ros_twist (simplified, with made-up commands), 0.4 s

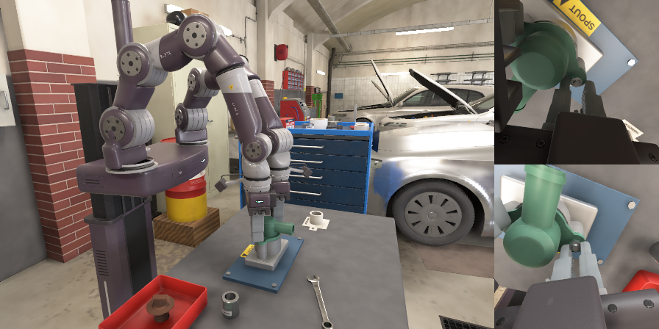R 398 -183 93, -1 0 -100, 34 -94 -1, 12. L 433 -84 94, 0 0 -100, -35 94 0, 18. Base. Camera 545 -829 433, -25 94 -23, 97 25 -2

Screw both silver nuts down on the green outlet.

right_twist: {linear: {x: 0.000, y: 0.000, z: 0.000}, angular: {x: 0.00, y: 0.00, z: 0.04}}
right_gripper: {position: 0.027}
left_twist: {linear: {x: 0.000, y: 0.000, z: 0.000}, angular: {x: 0.00, y: -0.01, z: 0.04}}
left_gripper: {position: 0.018}
cmd_vel: {linear: {x: 0.000, y: 0.000}, angular: {z: 0.000}}
